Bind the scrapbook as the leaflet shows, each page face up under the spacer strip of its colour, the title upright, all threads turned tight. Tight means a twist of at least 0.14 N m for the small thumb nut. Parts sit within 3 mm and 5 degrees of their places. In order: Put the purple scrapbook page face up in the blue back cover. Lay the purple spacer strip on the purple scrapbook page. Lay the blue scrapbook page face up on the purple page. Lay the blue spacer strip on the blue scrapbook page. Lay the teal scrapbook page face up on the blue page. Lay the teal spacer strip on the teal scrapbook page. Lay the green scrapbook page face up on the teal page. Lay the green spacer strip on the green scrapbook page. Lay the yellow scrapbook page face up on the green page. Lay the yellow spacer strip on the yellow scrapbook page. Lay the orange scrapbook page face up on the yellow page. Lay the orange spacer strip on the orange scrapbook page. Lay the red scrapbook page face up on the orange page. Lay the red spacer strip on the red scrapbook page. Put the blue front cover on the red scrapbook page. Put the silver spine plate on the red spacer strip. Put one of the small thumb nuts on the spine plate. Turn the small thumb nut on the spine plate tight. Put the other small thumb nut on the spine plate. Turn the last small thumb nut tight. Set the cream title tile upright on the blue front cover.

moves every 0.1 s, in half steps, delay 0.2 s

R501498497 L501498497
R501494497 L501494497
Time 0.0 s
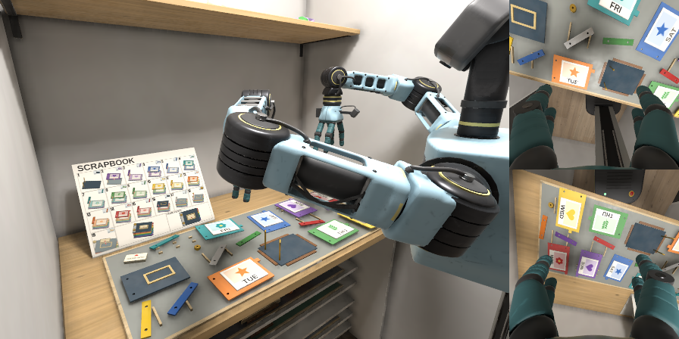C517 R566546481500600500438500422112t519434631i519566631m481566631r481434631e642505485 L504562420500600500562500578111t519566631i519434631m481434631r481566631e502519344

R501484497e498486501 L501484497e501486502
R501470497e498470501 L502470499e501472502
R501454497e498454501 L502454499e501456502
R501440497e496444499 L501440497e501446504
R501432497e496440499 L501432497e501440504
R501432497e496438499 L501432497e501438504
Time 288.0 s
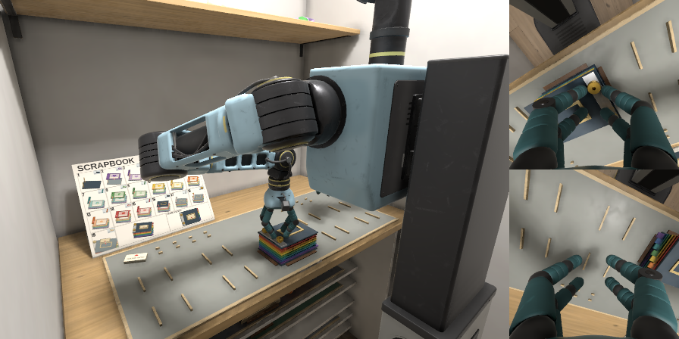C517 R566586480500600500447500415032t519476631i519524631m481524631r481476631e642533478 L519597425500600499401500489018t518517631i519483631m481483631r481517631e456531383

L518506496500602500500t500496499i500506498m500506498r500494498e504480524
L520506491500634500500e506472530
L521504486502650499500m500502499r500498499e506466530
L519506483500654500500i500504499
L516506480500656500500
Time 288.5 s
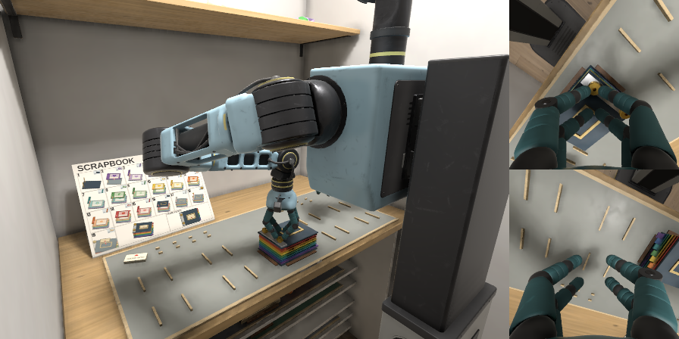C517 R566586479500600500447500415032t519476631i519524631m481524631r481476631e642533478 L521598425500600499406500533008t519513630i519488629m481492628r481508628e457529387

L512504475499658498500
L507504472499658498500e498462513
L501506472499658498500e498458511
L495506474500658500500
L491506474500658500500
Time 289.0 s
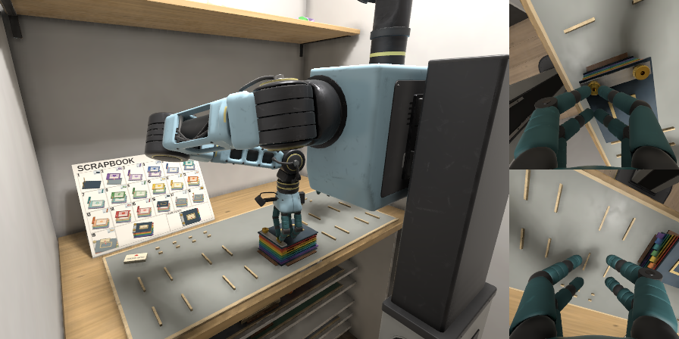C517 R566586480500600500447500415032t519476631i519524631m481524631r481476631e642533478 L524598421499600500484500599008t519513630i519488629m481492628r481508628e457522391

L486506477499658498500
L481506481499658498500
L478506485497658499500e493452498
L475506490497656499500e498450501
L475506496498656501500e501450504
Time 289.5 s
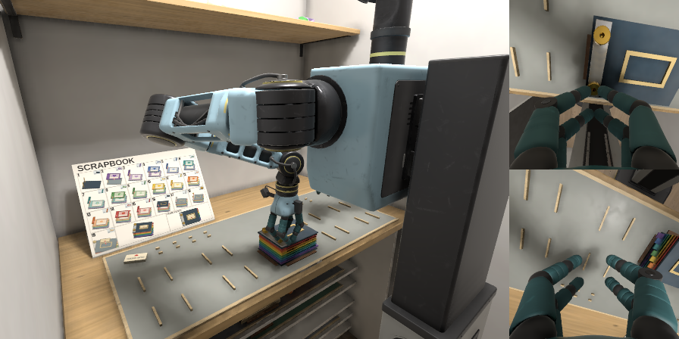C517 R566586479500600500447500415032t519476631i519524631m481524631r481476631e642533478 L522598417499600501580500560008t519512630i519488629m481492628r481508628e457513392

L475506500498658501500e504454505
L477506506498658501500t500496499i500505499m500502500r500498500e507456508
L478506510498658501500t500495499i500506499m500503499r500496499e513456512
L482506515498658501500i500508498m500505498r500495498e514458514
L486506520498658501500t500494498i500509498m500506498r500494498e522462522
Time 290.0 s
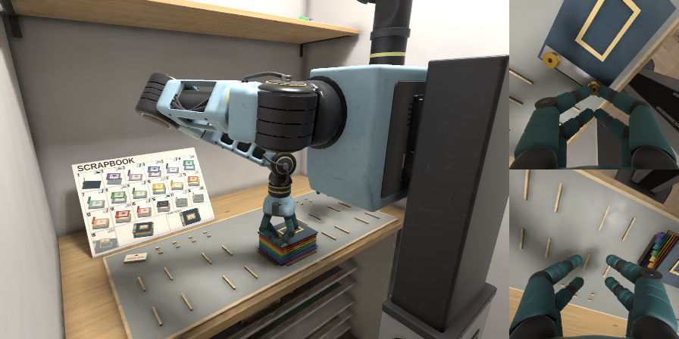C517 R566586479500600500447500415032t519476631i519524631m481524631r481476631e642533478 L518598416500600501591501458007t518512630i519489628m481492628r481508628e457503393

L489508523498658501500t500496499i500506499m500504499r500496499e523466524
L495508523498658501500t500498500i500504500m500501500r500499500e526472527
L500508523500656500500t500500501i500501500m500499500r500501500e529476528
L505508521501656502500t500501501i500499501m500498501r500503501
L511508519501650502500i500498501m500497501r500503501
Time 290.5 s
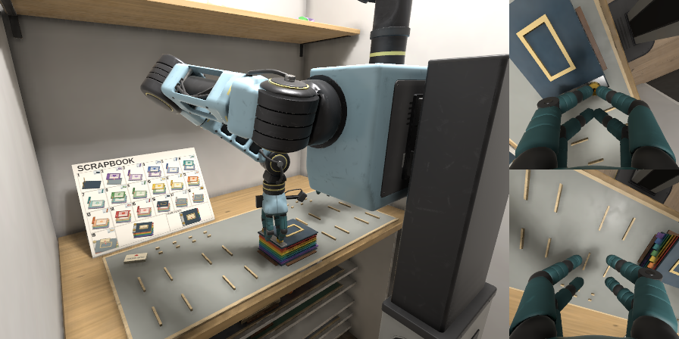C517 R566586479500600500447500415032t519476631i519524631m481524631r481476631e642533478 L515598420501600500505500400003t519510629i519491629m481493628r481507629e460495396

L509508514501610502500t500502501i500497501m500496501r500504501
L505508507501564502500r500503501
Lt500503501i500496502m500497501r500503501
L500508500
Lt500502501i500498501m500501500r500499500
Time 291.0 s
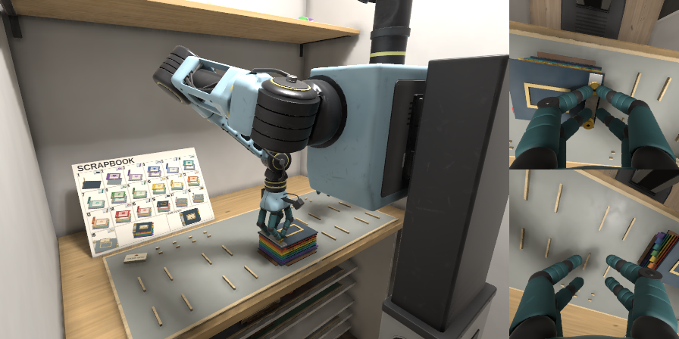C517 R566586480500600500447500415032t519476631i519524631m481524631r481476631e642533478 L517598424501600499426500432003t519510629i519491629m481489630r481511630e465492400

Lt500501501i500499501m500502499r500498499
Lt500500501i500500501m500504499r500496499
L499506498503496501500m500503499r500497499
L497500497503482501500t500503501i500497501m500499500r500501500
L494494494503460503500t500507501i500492502m500492501r500508501
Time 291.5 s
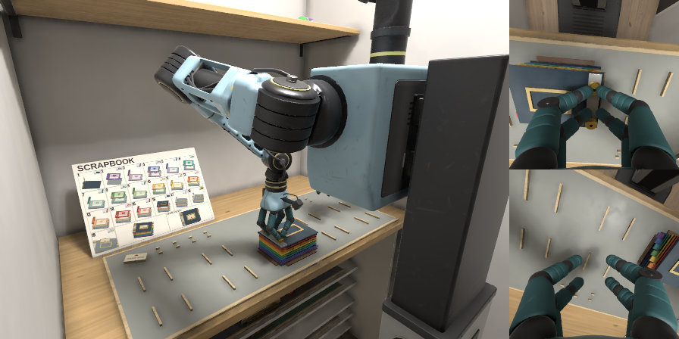C517 R566586479500600500447500415032t519476631i519524631m481524631r481476631e642533478 L517598424500600499424500435003t519510629i519491629m481490629r481509629e465491400

L492490488504422505500t500510502i500489502m500489502r500511502
L491490480504384505500t500509502i500489503
L493492475504360505500i500494501
L496496472502350506500t500501500e488516491
L500498475500346506500
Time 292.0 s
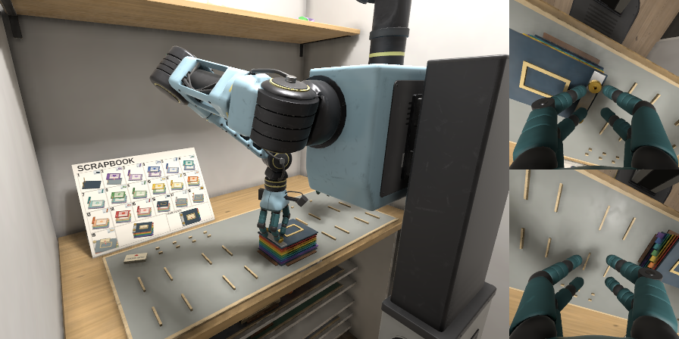C517 R566586480500600500447500415032t519476631i519524631m481524631r481476631e642533478 L515597422498600500460500408022t519520631i519481631m481481631r481518631e464492399

L506498475498344505500
L511500477498342505500
L514500480498342505500
L519500483497342503500e492530496
L521500486497344503500
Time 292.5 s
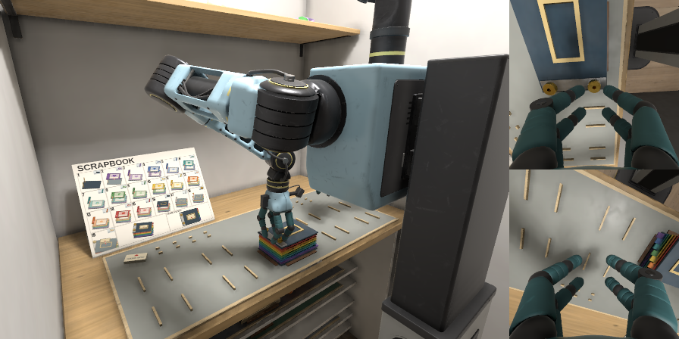C517 R566586480500600500447500415032t519476631i519524631m481524631r481476631e642533478 L516596418496600496561499421024t519520631i519479631m481480631r481520631e461496397

L523498492496344501500
L524500496498344501500
L523500500500342500500e490528489
L522500507500342500500
L519500510500342500500
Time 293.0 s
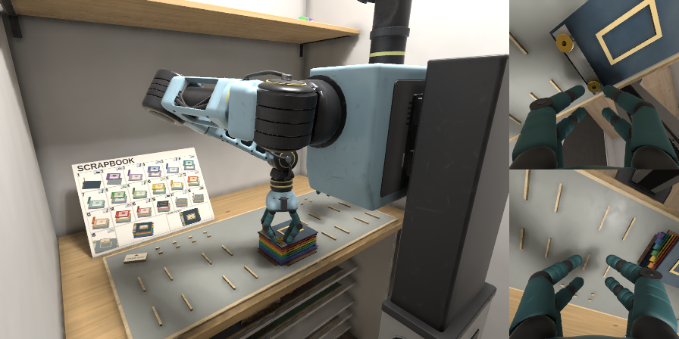C517 R566586480500600500447500415032t519476631i519524631m481524631r481476631e642533478 L520596416501600492598500518024t519520631i519479631m481480631r481520631e459502396

L516500516500344500500
L512500517500344500500
L507500521502344499500e490530484
L501500521502342499500e490530482
L497500520502348499500e490528482
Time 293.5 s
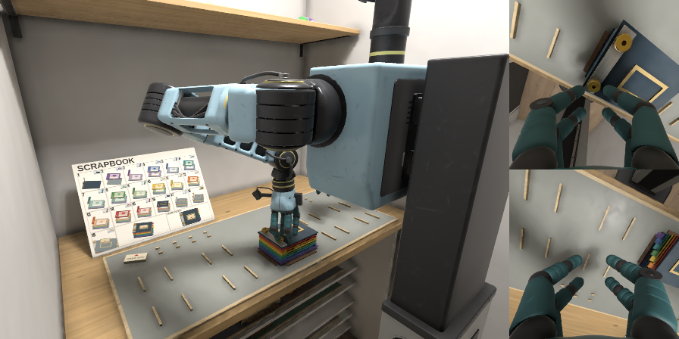C517 R566586480500600500447500415032t519476631i519524631m481524631r481476631e642533478 L524596419508600497530501595024t519520631i519479631m481480631r481520631e457509393

L495502517500366500500e491526486
L494502513500390500500
L494508508500420500500
L495510504500446500500
L496510501502468499500
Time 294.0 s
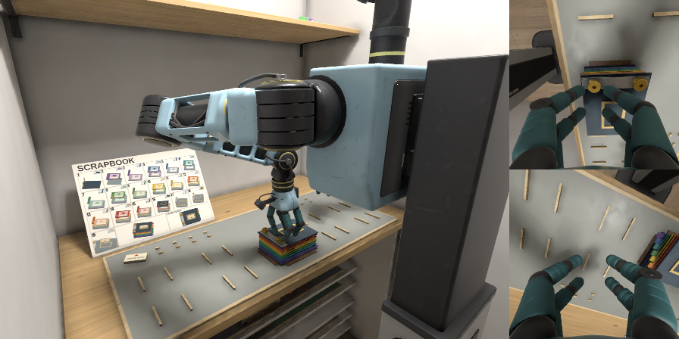C517 R566586480500600500447500415032t519476631i519524631m481524631r481476631e642533478 L523596423507600505440500580024t519520631i519479631m481480631r481520631e455514390

L497508499502482499500
hold
hold
L501500497500500500500
hold
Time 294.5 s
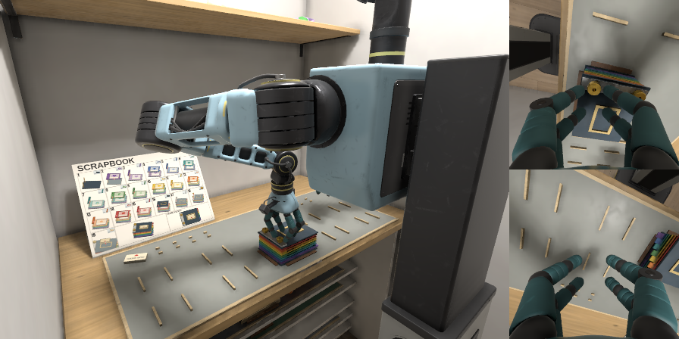C517 R566586480500600500447500415032t519476631i519524631m481524631r481476631e642533478 L523598424506600506426500567024t519520631i519479631m481480631r481520631e455517389

hold
Lt500495500i500505500m500505500r500495500
L499500498
Lt500495500i500505500m500505500r500495500
Lt499500500i500505500m500505500r500495500
Lt500501500i500501500m500505500r500495500
Lm500505500r500495500
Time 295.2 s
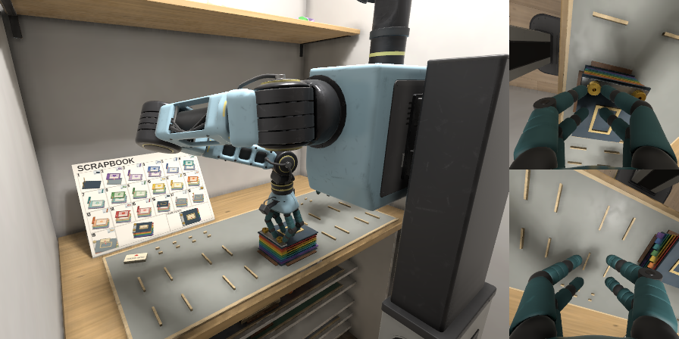C517 R566586480500600500447500415032t519476631i519524631m481524631r481476631e642533478 L523598424506600506426500567016t519516631i519483631m481485631r481515631e455517389

Lm500505500r500495500
Lm500505500r500495500
Lm500505500r500495500
Lt500494498i500509497m500507497r500493497
Lt500485494i500522490m500519489r500481489
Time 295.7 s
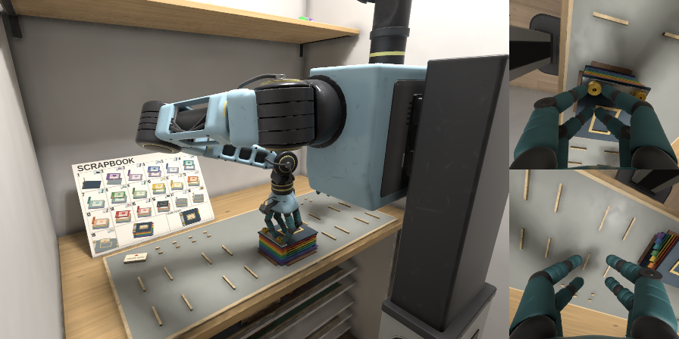C517 R566586480500600500447500415032t519476631i519524631m481524631r481476631e642533478 L523598424506600506426500567018t519517631i519483632m481492631r481508631e455517389

Lt500478489i500533481m500529479r500471479
Lt500477488i500535479m500530478r500469477
Lt500482492i500529483m500528481r500472481
Lt500484492i500526484m500528480r500471480
Li500527483m500529479r500470479
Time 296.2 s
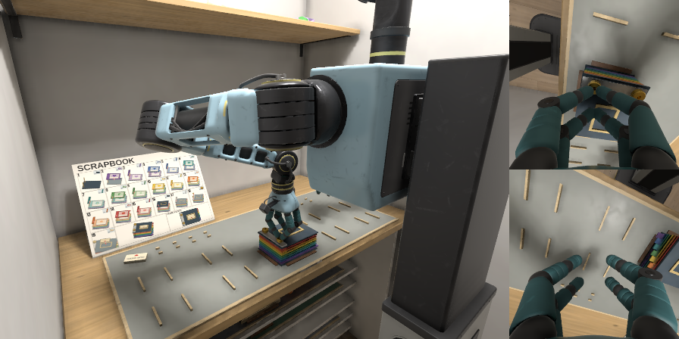C517 R566586479500600500447500415032t519476631i519524631m481524631r481476631e642533478 L523598424506600506426500567002t519510628i519492628m481495630r481505630e455517389

Lt499483491m500530478r500470478
L499504496500504500500
L501504496500510500500
L502504495500524500500
L504504492500542500500
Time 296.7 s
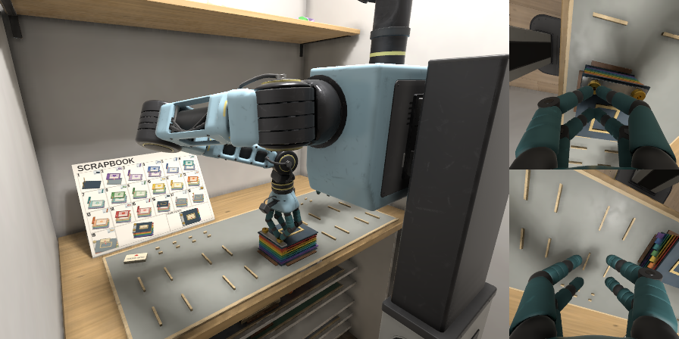C517 R566586480500600500447500415032t519476631i519524631m481524631r481476631e642533478 L523598424506600506427500568002t519510628i519491629m481495630r481505630e455517389

L506504487500574500500e504480511
L507504483500604500500e505474513
L506504481500624500500e505470515
L503504478499634498500e507472514
L498504477499636498500e507468514
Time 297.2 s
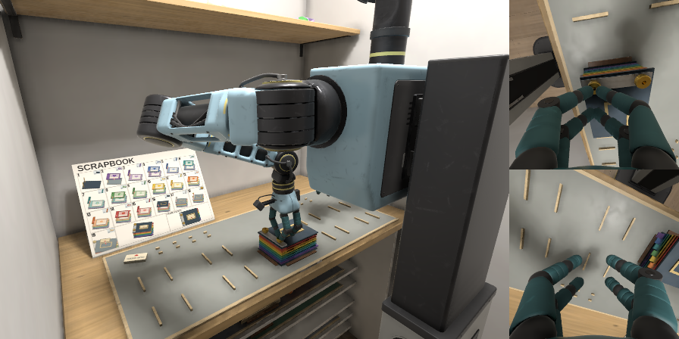C517 R566586480500600500447500415032t519476631i519524631m481524631r481476631e642533478 L524598422507600503462500592002t519510628i519491629m481495630r481505630e456514391

L495504479499638498500
L491504480499638498500
L489504481500638500500
L486504484500638500500
L483504487500638500500e512472515
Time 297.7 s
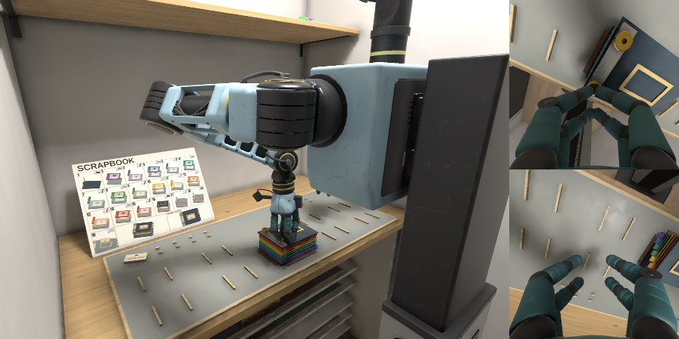C517 R566586479500600500447500415032t519476631i519524631m481524631r481476631e642533478 L524598418507600495552501585002t519510628i519491629m481495630r481505630e457508394

L481504490499638498500e511470513
L481504494499632498500e516472516
L484504497499610498500
L487504498500584500500
L491504499500564500500
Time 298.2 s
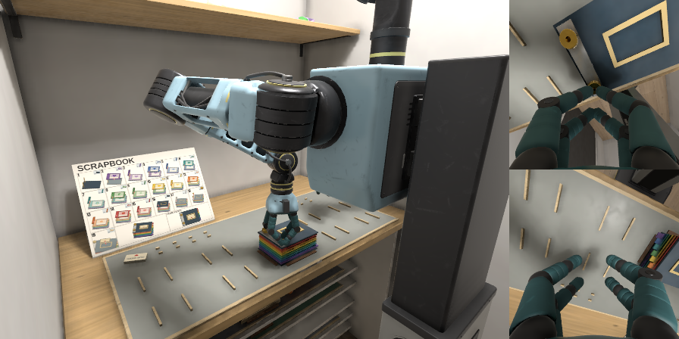C517 R566586479500600500447500415032t519476631i519524631m481524631r481476631e642533478 L520598416501600492600500510002t518510628i519491629m481495630r481505630e460502396

L494504500500554500500
L494504500498550501500
L494504502498548501500
L494504502498548501500
L494504502500548500500
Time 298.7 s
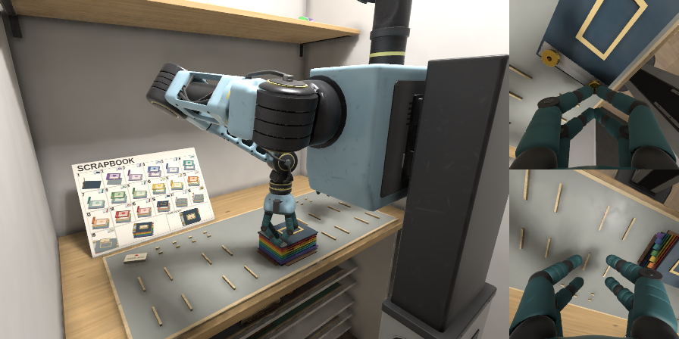C517 R566586479500600500447500415032t519476631i519524631m481524631r481476631e642533478 L518598416497600492594500467002t518510628i519491629m481495630r481505630e461499398

L494504502500548500500
L494504502500550500500
L495504504500550500500
L495504504500550500500
L497504503500550500500
